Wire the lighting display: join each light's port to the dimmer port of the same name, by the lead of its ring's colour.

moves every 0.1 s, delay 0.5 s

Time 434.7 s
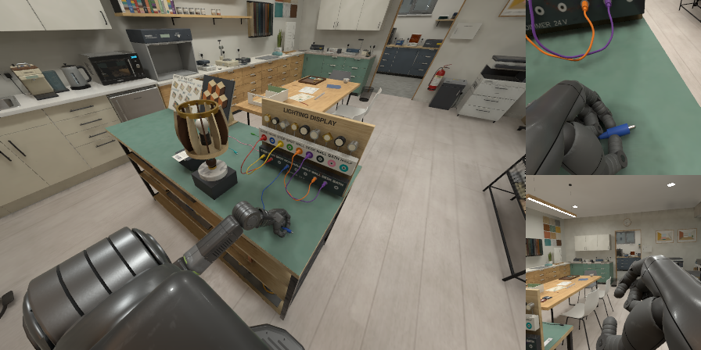C542 R626536226474549584558438554015t517526606i517568608m507544574r490540566l478539560e611603183 L523655343544587477453500412000t518465606i519444607m507456572r490459564l479461557e431631284 E537541

Lm500500497l500500498
L500499501m500500497r500499497l500500498
L500490501500496500500r500499498l500499498
L499478504500491501500
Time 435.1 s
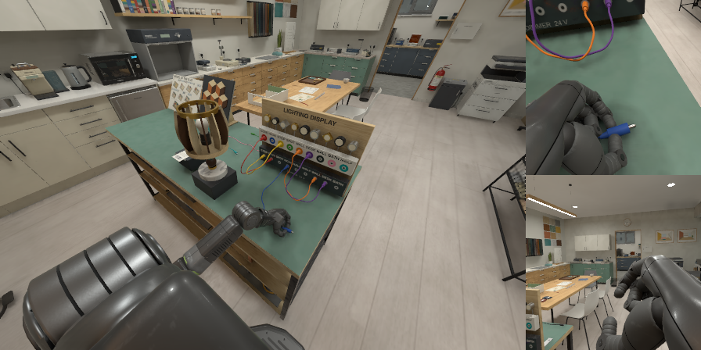C542 R626536226474549584558438554015t517526606i517568608m507544574r490540566l478539560e611603183 L523654343544587477453500412000t518465606i519444608m507456568r491459561l479460555e431631284 E537541

L495467516499485501500t502480487i504520485m500499498r500499498
L491463530499482502500t502484490i504517489m500499498l500499498
L488466541499480502500t501488493i503513492m500499498
L486470546499480502500t501489494i502512493r499499499
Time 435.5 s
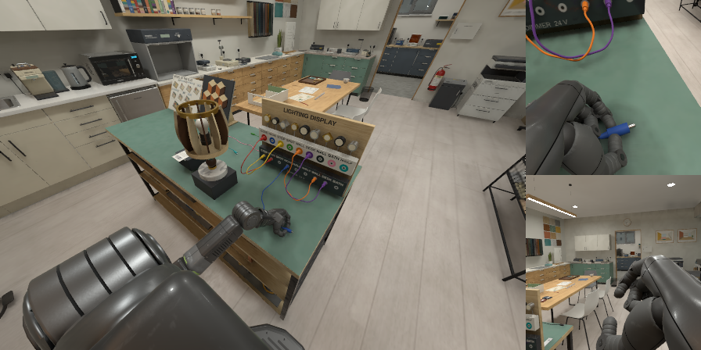C542 R626536226474549584558438554015t517526606i517568608m507544574r490540566l478539560e611603183 L523654343544587477453500411000t518465606i519444608m507456565r490459558l479460552e431631283 E537541

L485474548499479502500r499498500
L485475548499480502500l500500501
L486475548499480502500m500500501r500499500
L486475548498480502500
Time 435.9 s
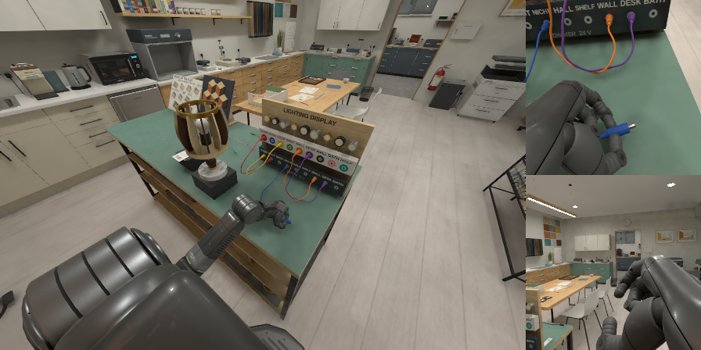C542 R626536226474548584558438554015t517526606i517568608m507544574r490540566l478539560e611603183 L521642351546587486472499404000t518465606i519444608m507455562r490458556l478458551e438632288 E537541

L486475548498479501500
L485475549499479501500
L486476548499480501500t503487493i500513492
L485475548499480502500
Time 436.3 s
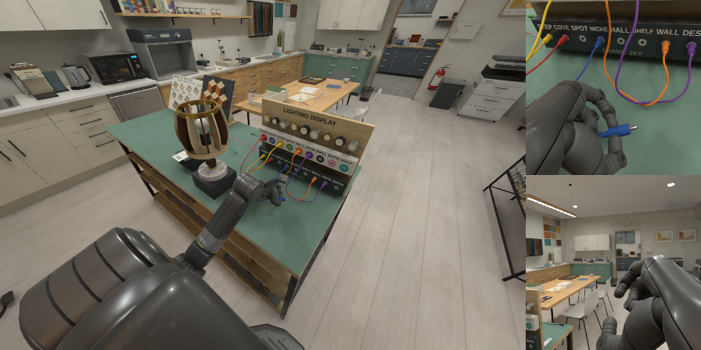C542 R626536226474549584558438554015t517526606i517568608m507544574r490540566l478539560e611603183 L515632369547588497500497400001t517466606i522444608m507455562r490456556l478458550e447630299 E537541

L486475547498480502500
L486475547498480501500t502484491i503514491
L487477548499480501500t503482489i504517489
L487479549499479501500t503479487i505519487
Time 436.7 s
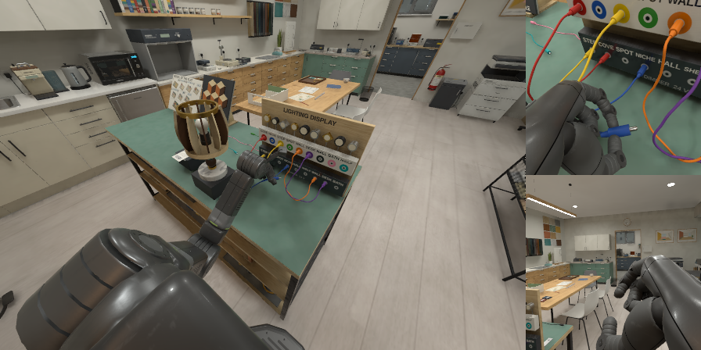C542 R626536226474549584558438554015t517526606i517568608m507544574r490540566l478539560e610603183 L510622388545589508527495404001t517466606i522444608m507455563r490456556l478458551e456624312 E537541

L491489549499479501500t503477485i505521484
L496500545499480500500t503475483i505522482
L502512533499484500500
L506517519499489500500
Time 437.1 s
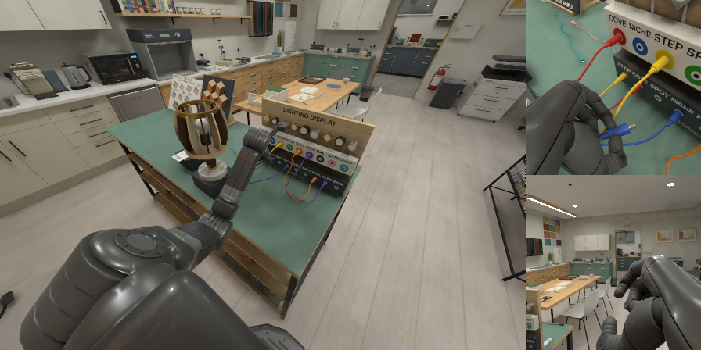C542 R626536226474549584558438554015t517526606i517568608m507544574r490540566l478539560e610603183 L504613407540590516552492415001t518466606i519444608m507455563r490456556l478458551e465612325 E537541

L505513507500494500500
Lt503477484i505522483
L499500499t502481488i504518487m500500499r500500499l500500499
Lt501485491i503515490m500499498r500499498l500499499
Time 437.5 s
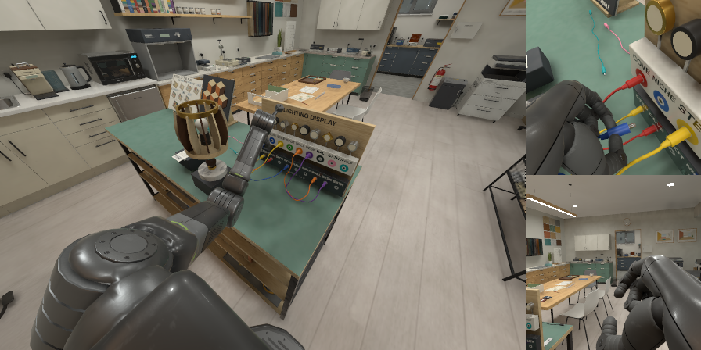C542 R626536226474549584558438554015t517526606i517568608m507544574r490540566l478539560e610603183 L501610426534591524573491432001t518465606i519444608m507455563r490456556l478458551e474599334 E537541

Lt501489494i502511493r500500499
Lm499500500l501500500
Lr500500501
L499499499
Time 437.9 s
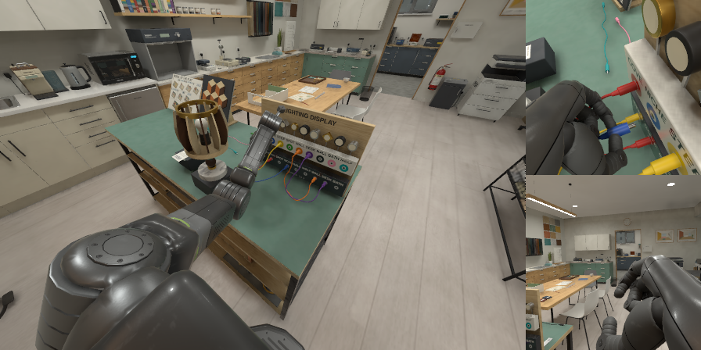C542 R626536226474549583558439554015t517526606i517568608m507544574r490540566l478539560e610603182 L503614429532591527578491438001t519465606i519444608m507455563r490456556l478458551e476598334 E537541

hold
hold
Lt504488493i496511493m501500501l500500501
hold
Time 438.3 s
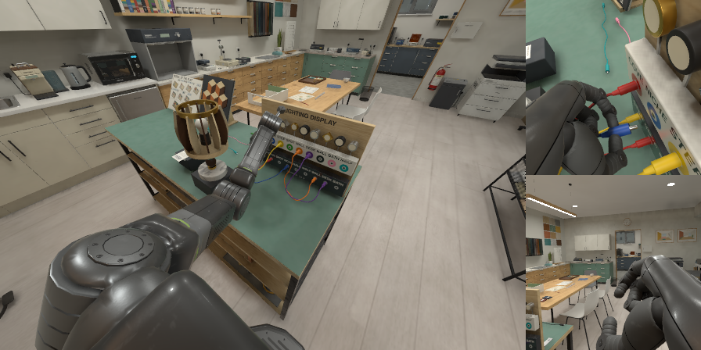C542 R626536226474549583558438554015t517526606i517568608m507544574r490540566l478539560e610603183 L503614429532591527578491438001t517466607i524445608m506454561r490456555l478457550e476598334 E537541

hold
hold
hold
L501497503498499502500i501511494r500501500
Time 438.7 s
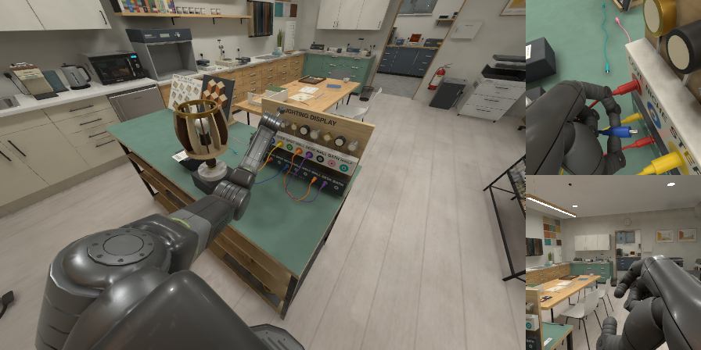C542 R626536226474549583558438554015t517526606i517568608m507544574r490540566l478539560e610603183 L503614429532591527578491438000t517465606i525445607m506455562r490456555l478458550e476598334 E537541

L502495506496499504500
L504494508496499503500
L504496508497500502500t502488494i500512493
L504498507
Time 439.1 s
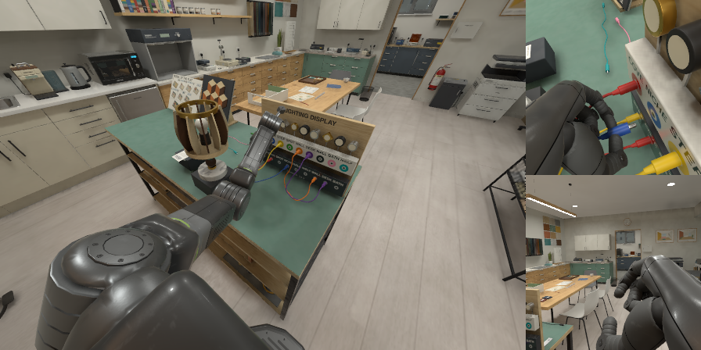C542 R626536226474549583558438554015t517526606i517568608m507544574r490540566l478539560e610603183 L503614429532591527578491438001t519466606i520444608m507455563r490456556l478458551e476598334 E537541

L504498506
L503499505
L503498505
L502499503
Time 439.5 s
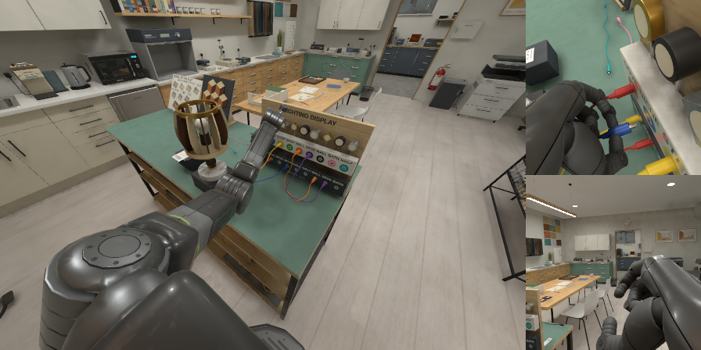C542 R626536226474549583558438554015t517526606i517568608m507544574r490540566l478539560e610603183 L504613431528593523579491439001t519466606i522444608m507455563r490457556l478458551e479591337 E537541

L503499503t502487493i503512492
L503499503500499500500t502484491i503514490
L504499504t503482490i504516489
Lt503480488i504518487
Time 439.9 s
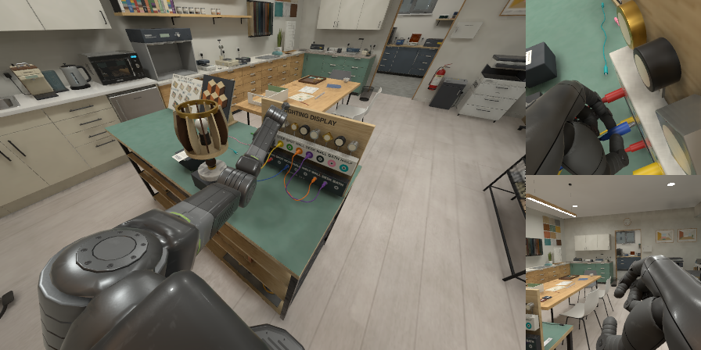C542 R626536226474549583558438554015t517526606i517568608m507544574r490540566l478539560e610603182 L506612434527594522579491439001t520466606i519444608m507455563r490457556l478458551e481587338 E537541

Lt504478486i505521485
Lt504475484i506522482
hold
Lt504476484
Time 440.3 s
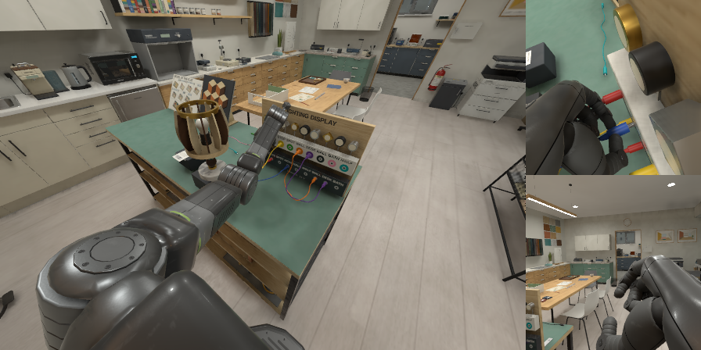C542 R626536226474549584558438554015t517526606i517568608m507544574r490540566l478539560e611603183 L507612435527594522580491440001t519465606i519444608m507455563r490457556l478458551e482586339 E537541

L501500501
L497500498
L494500495500501500500
L491500493
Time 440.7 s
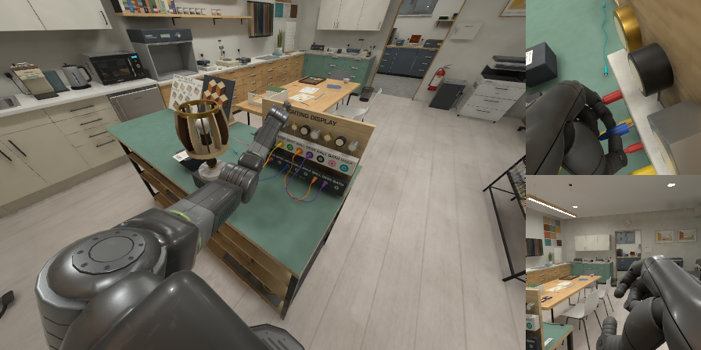C542 R626536226474549584558438554015t517526606i517568608m507544574r490540566l478539560e611603183 L507612435527594522580491440001t518465606i519444608m507455563r490457556l478458551e482585339 E537541

L492499492t503480487i505520485
L494499494t502484491i504516489m500500498r499499498l500500499
Lt501488494i503512492
Lt500489495i502511493m500500499r500499499
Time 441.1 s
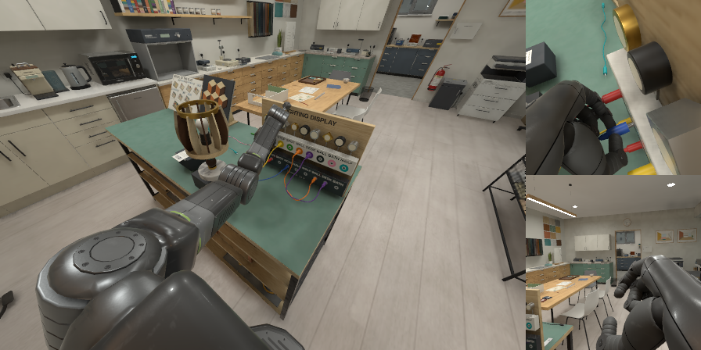C542 R626536226474549584558438554015t517526606i517568608m507544574r490540566l478539560e610603183 L506612434527594522579491440000t520465606i519444608m507455563r490457556l478458551e481588338 E537541

Ll501500500
hold
Li497512491m500500501r500501501l501500501
hold
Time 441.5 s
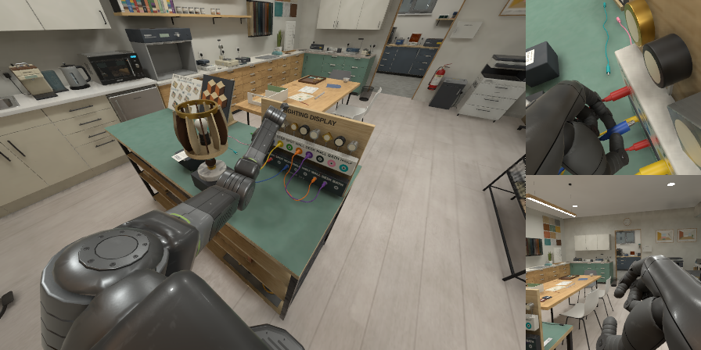C542 R626536226474549583558438554015t517526606i517568608m507544574r490540566l478539560e610603183 L504612431527594522579491440001t520465606i519444608m507455562r490457555l478458550e479591337 E537541

hold
hold
L498498499t503488493i500511493
hold
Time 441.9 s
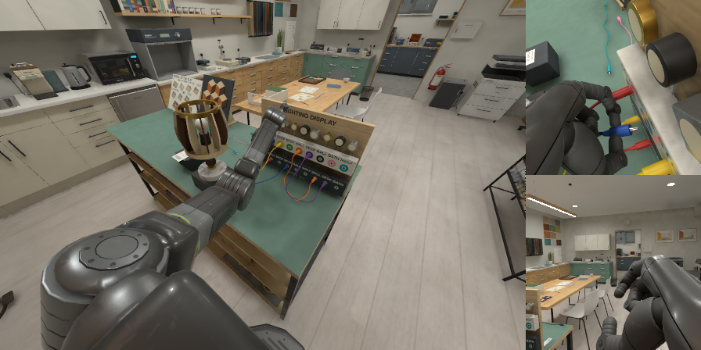C542 R626536226474549583558438554015t517526606i517568608m507544574r490540566l478539560e610603182 L504612431527594522579491440001t517466607i526445608m507455561r490456555l478458550e479591337 E537541

hold
Lt503488494i498512492
hold
hold
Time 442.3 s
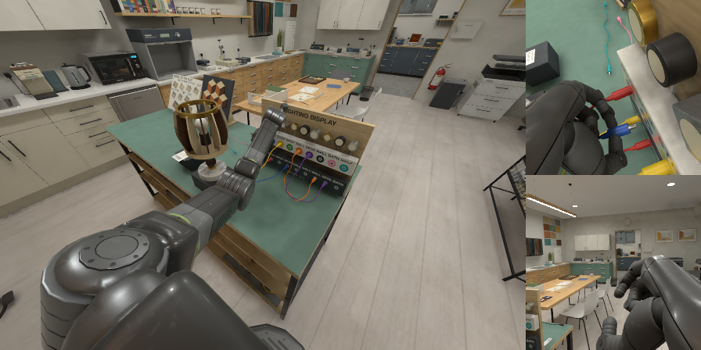C542 R626536226474549583558438554015t517526606i517568608m507544574r490540566l478539560e610603183 L504612431527594522579491439001t518466606i520444608m507455562r490457556l478458551e479591337 E537541

Lt503488494i501511494
hold
hold
hold
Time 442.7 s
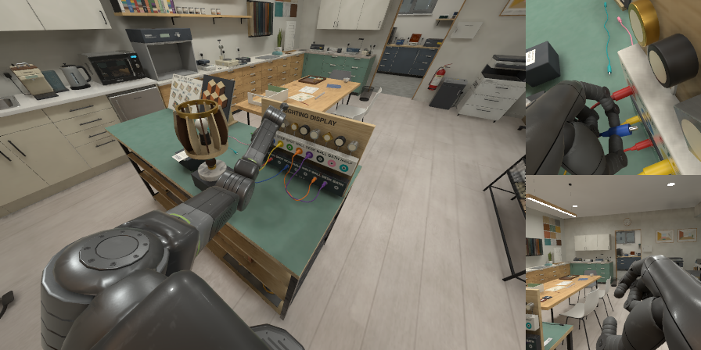C542 R626536226474549583558438554015t517526606i517568608m507544574r490540566l478539560e610603183 L504612431527594522579491439001t519466606i521444608m507455562r490457556l478458551e479591337 E537541

hold
L501499499499502501500
L503499499498504501500
L504499500498505501500
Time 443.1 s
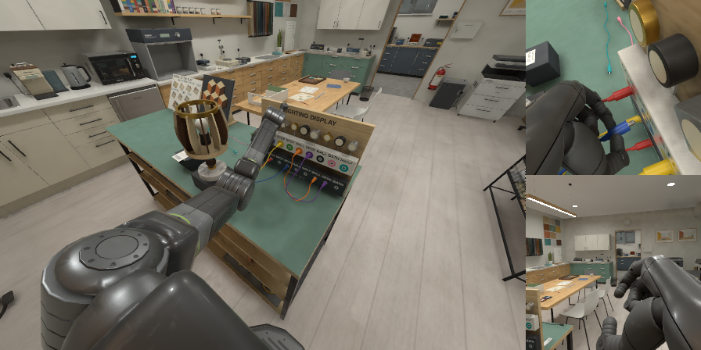C542 R626536226474549583558438554015t517526606i517568608m507544574r490540566l478539560e610603182 L504612431527594522579491439001t521466606i519444608m507455562r490457556l478458551e479591337 E537541

L503499501498503501500
L503499503
L503499505t500489494
L503499506
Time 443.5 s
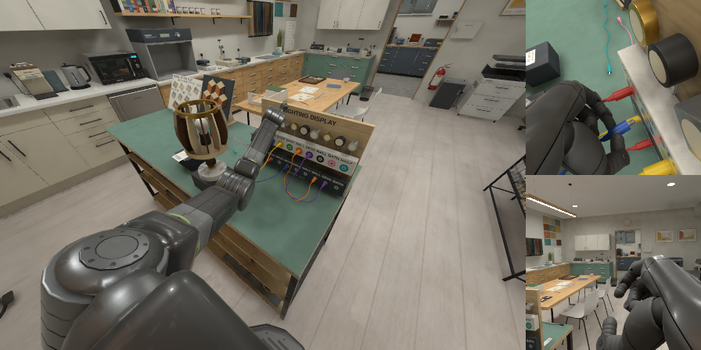C542 R626536226474549583558438554015t517526606i517568608m507544574r490540566l478539560e610603182 L504612431527594521578492438001t521466606i519444608m507455562r490457556l478458551e479591337 E537541

L502499505
L502499504
L501499504
L501499504t500486493i503514491
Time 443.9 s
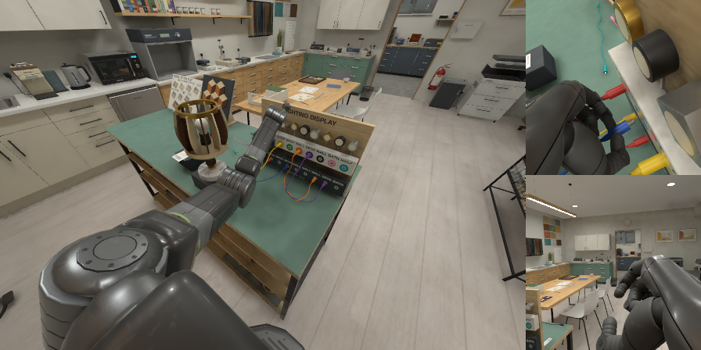C542 R626536226474549583558438554015t517526606i517568608m507544574r490540566l478539560e610603182 L506612432526595518576491436001t521466606i519444608m507455562r490457556l478458551e480588338 E537541

L502499504t501484491i504516489
Lt502481489i504518487
Lt503479487i505520485
Lt503477485i505522482
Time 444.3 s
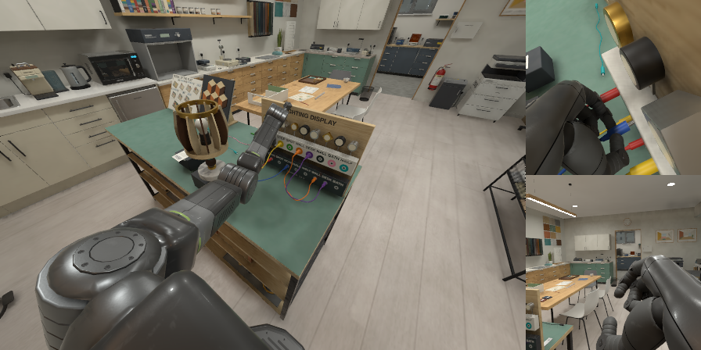C542 R626536226474549584558438554015t517526606i517568608m507544574r490540566l478539560e610603183 L507612434526595518576491436001t520465606i519444608m507455562r490457556l478458551e482585339 E537541

Lt504476484i506523481
hold
L503500502500499500500
L505499503500498500500
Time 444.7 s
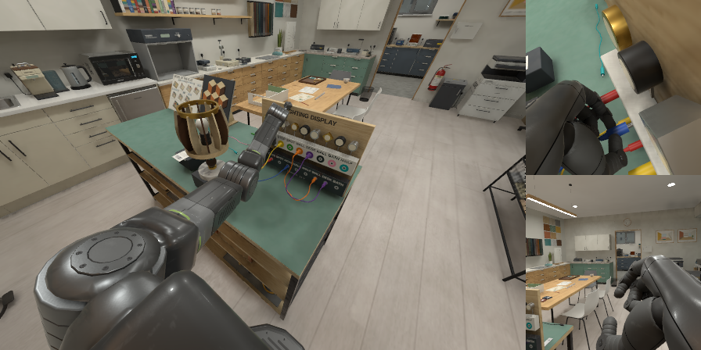C542 R626536226474549584558438554015t517526606i517568608m507544574r490540566l478539560e611603183 L507612435526595518576491436001t519465606i519444608m507455562r490457556l478458551e482584340 E537541

L507498505500498500500
L507497505500498500500
L508497506
L508498506501499499500
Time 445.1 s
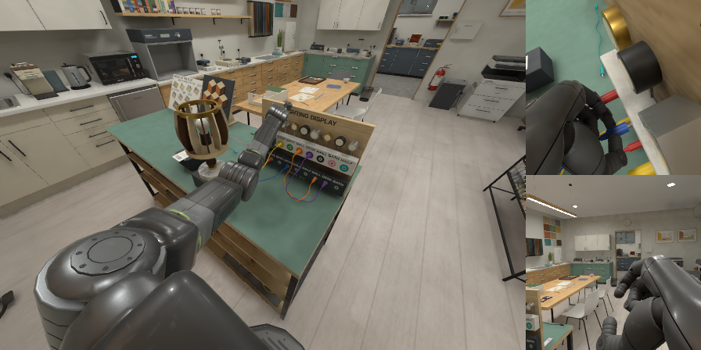C542 R626536226474549584558438554015t517526606i517568608m507544574r490540566l478539560e611603183 L507612435526595518576491436000t519465606i519444608m507455562r490457556l478458551e482584340 E537541

L508498506
Lt504476484i506523482
hold
hold
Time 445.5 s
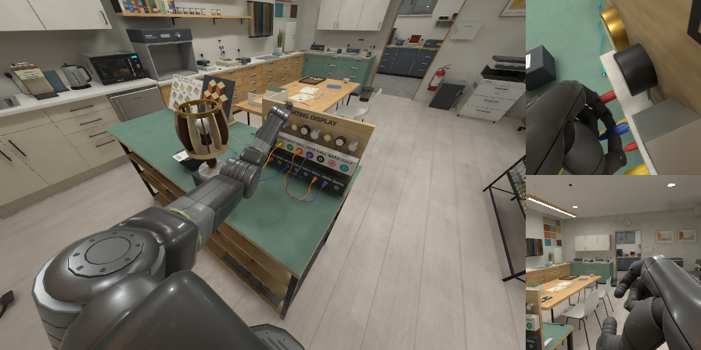C542 R626536226474549584558438554015t517526606i517568608m507544574r490540566l478539560e611603183 L508612435525595518579491439000t518464606i519444608m507455562r490457556l478458551e485580341 E537541

hold
hold
L501498500500502500500
L497499498500504500500
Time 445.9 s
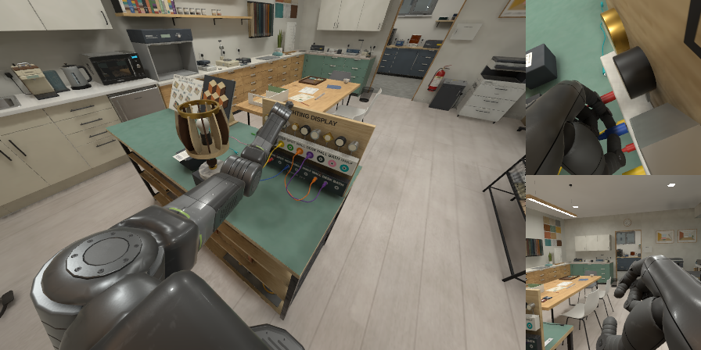C542 R627535226474549584558438554015t517526606i517568608m507544574r490540566l478539560e611603183 L509612436525595519579491440000t517464606i518444608m507455562r490457556l478458551e485579341 E537541

L497499498
hold
hold
hold
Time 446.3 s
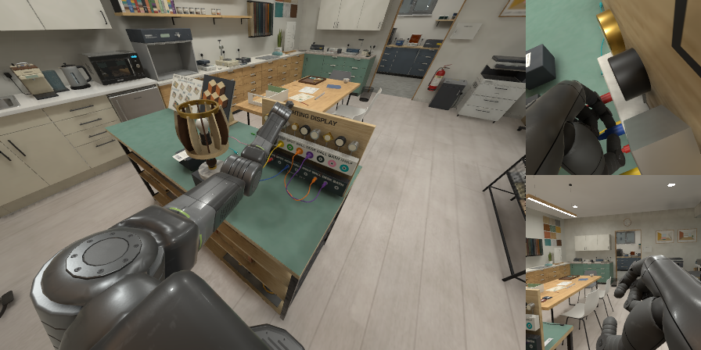C542 R626535226474549584558438554015t517526606i517568608m507544574r490540566l478539560e611603183 L509612436525595519579491440000t517464606i518443608m507455562r490457556l478458551e485580341 E537541

R490506504499499500500 Lt501487493i503513492
R481513509498498501500 L498498499t499500500i500501500
R472521514495495502500e486516497 L498498499t500501500i500499500
R467525517491491503500e485514487 L498497499t500502500i500499500
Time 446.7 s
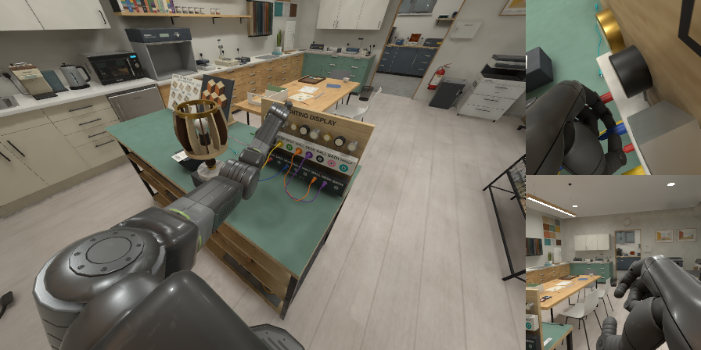C542 R626536226474549583558439554015t517526606i517568608m507544574r490540566l478539560e610603182 L508612435526595518577491437000t518464606i518444608m507455562r490457556l478458551e483582339 E537541

R465526519488488504500e488509486 L495488495502503500500t500502499i500498499
R466526519487487504500 L492475492505507501500t500503499i500498499
R467525518486486504500 L489460488508511501500t500505500i499494499m500501504r500501504l500502503
R468525518486486502500e497498486 L489450487510514501500t499503501m500501506l500501503
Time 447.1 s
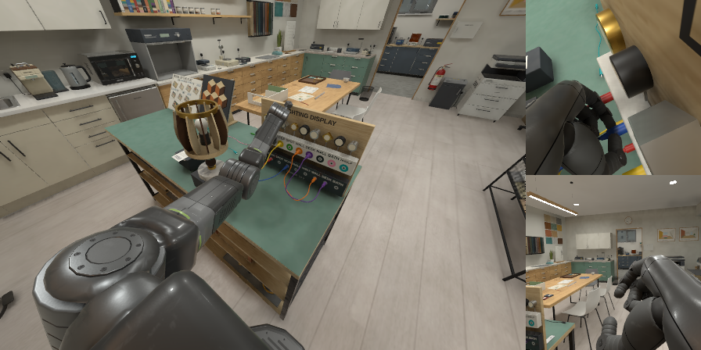C542 R622539228472550582557440556015t517526606i517568608m507544574r490540566l478539560e607607183 L508612435526595518577491437002t518465607i518443609m507455562r490457556l478458551e482582339 E537541

R468524518485485501500e499493479 L491443490511515501500r500502507l501502506e481506503
R468524517486486500500e501491482 L494440494511516500500i500499500m499500506l501501503
R468524517486486500500e504490490 L497438498511516499500m499500506r500500504
R469524518486486499500e507490496 L498439499510516499500r500500502l500500502
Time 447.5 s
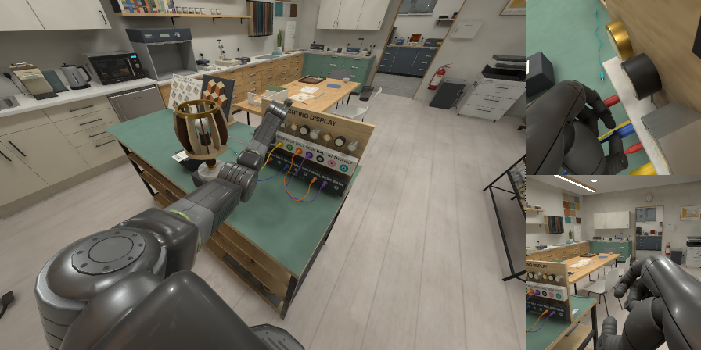C542 R609551235458560568550453573015t517526606i517568608m507544574r490540566l478539560e604610179 L506606433526594521573494432006t518468606i518440608m507455562r490457556l478458551e479588338 E537541

R470523518486485498500 L499440500510516498500m500501503r500500502
R470523517487485497500 L498441497511517498500m500500502
R470523517487485497500 L492443489511517497500r500500502l500500502
R470523517487486496500 L486447478511517496500m500500501r500501501
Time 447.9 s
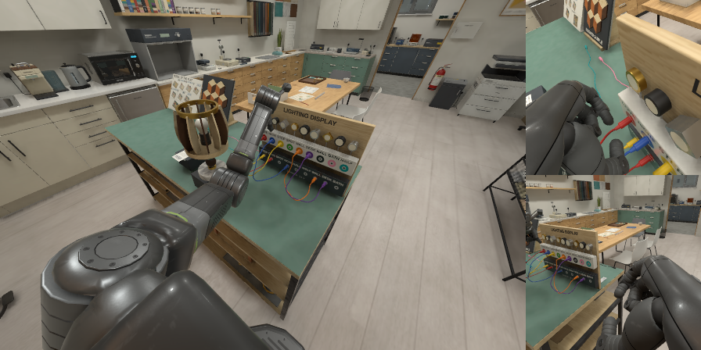C542 R596561242446571545535470589015t517526606i517568608m507544574r490540566l478539560e604607173 L504583430531591529558506419010t517471607i518436608m506456569r490459563l479460556e473588340 E537541

R470522517488486495500e519481515 L479458466510517496500
R470522516488485494500e518485525 L475469457510518496500l501501501
R469522517489485494500e516490536 L471481451509518495500
R468523518489486493500e512496544 L470488449509518494500
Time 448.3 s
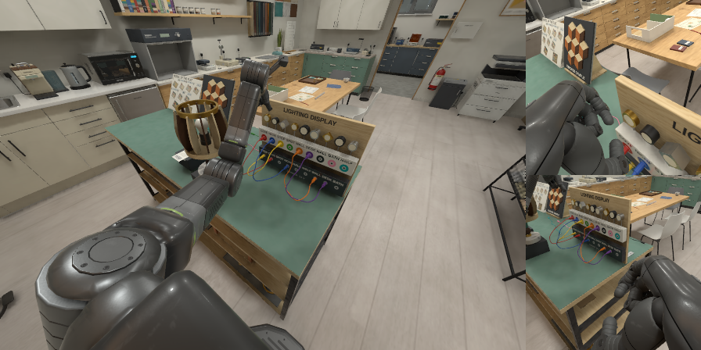C542 R584571248441578519515487598015t517526606i517568608m507544574r490540566l478539560e609601172 L503560430539586533539517409010t517471607i518436608m506456574r490459565l478460558e470581343 E537541

R465527520491488494500e504506549 L470494448509518494500
R461531522493490495500 L470494448508518494500
R458534523496494497500 L470494448508519494500e477517491
R458533522 L471493449507519494500e465514490
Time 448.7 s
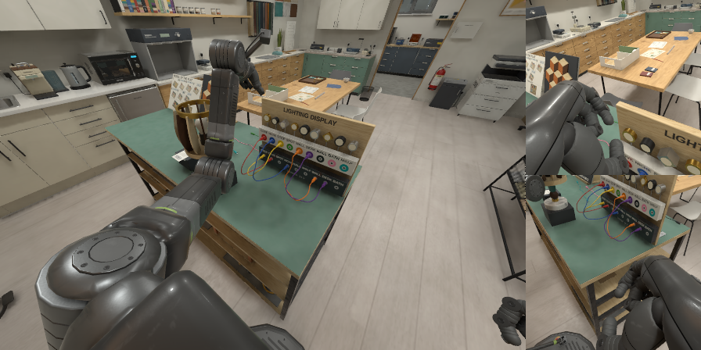C542 R573580254445583493494504600015t517526606i517568608m507544574r490540566l478539560e616595181 L496545416552578534518529406010t517471607i518436608m506457574r490460566l479461560e462585343 E537541

R458533522501500500500 L471494448507519493500e455514486
R459532521 L471493448506519492500e453513483
R459533522 L472493448506519492500e455512481
R460533522 L473493449505519492500e459510480
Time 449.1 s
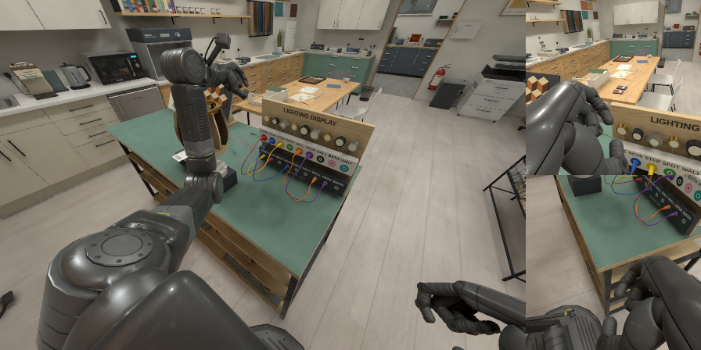C542 R559592261454585475479517596015t517526606i517568608m507544574r490540566l478539560e616599200 L485542396565570530499540408010t517471607i518436608m506457574r490460566l479461560e454594338 E537541

R459534523 L473493450505519492500e462509478
R462531521 L474493453504519492500e472507481
R469526517 L479494461503516494500e481505486
R478519512 L486496472502512495500e486504489
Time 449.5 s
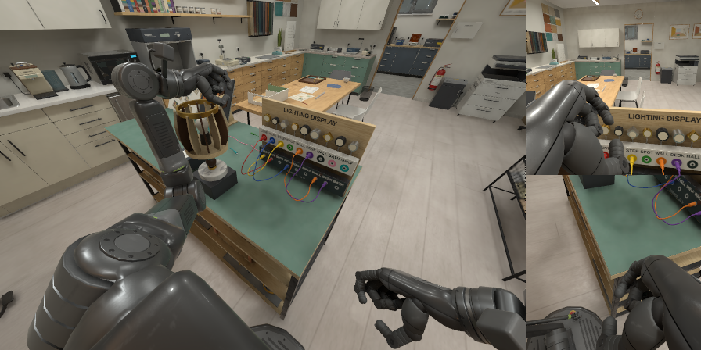C542 R543605270455585474478518596015t517526606i517568608m507544574r490540566l478539560e607609211 L474539376577561519481551416010t517471607i518436608m506457574r490460566l479461560e437599333 E537541

R489510507 L494497485e491503493
L499498494e495501496
hold
hold
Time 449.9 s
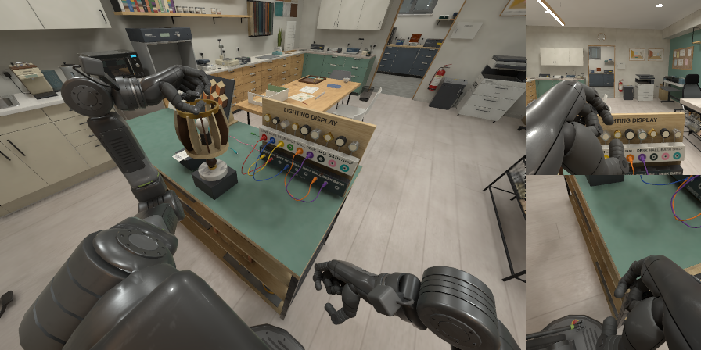C542 R527618279455585474478518596015t517526606i517568608m507544574r490540566l478539560e597617218 L464536356586551503467559427010t517471607i518436608m506457574r490460566l479461560e426602325 E537541

hold
hold
hold
R501499498 L502499500
